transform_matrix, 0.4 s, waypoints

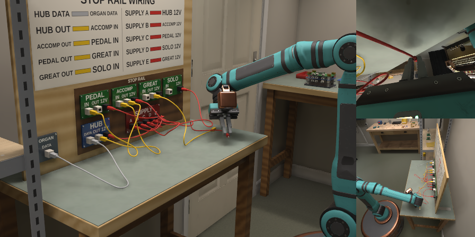R 480 -156 908, -14 75 -64, -98 -18 0, 10. Base. Camera 577 1347 1374, 6 -96 -27, -100 -6 1
matrix: 0.112 -0.984 -0.136 0.480 -0.634 -0.176 0.753 -0.156 -0.765 0.001 -0.644 0.908; gripper: 0.010
base: 0.000 0.000 0.000

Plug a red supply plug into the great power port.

matrix: -0.221 -0.941 0.258 0.500 -0.603 0.340 0.722 -0.136 -0.766 0.004 -0.642 0.979; gripper: 0.000
